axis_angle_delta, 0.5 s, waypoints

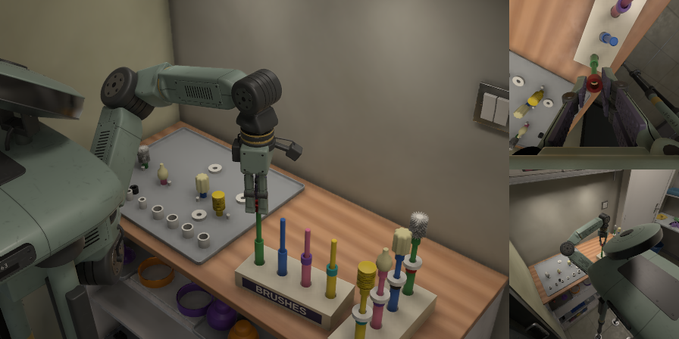R 515 -182 209, 0 0 -100, -85 -53 0, 21. Base. Camera -240 -874 993, 60 56 -57, 67 -74 -2

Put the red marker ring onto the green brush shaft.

position: 0.0 0.1 -5.2; rotation: 0.01 -0.91 -0.41 0.1; gripper: 1.6
base: 0.0 0.0 0.0
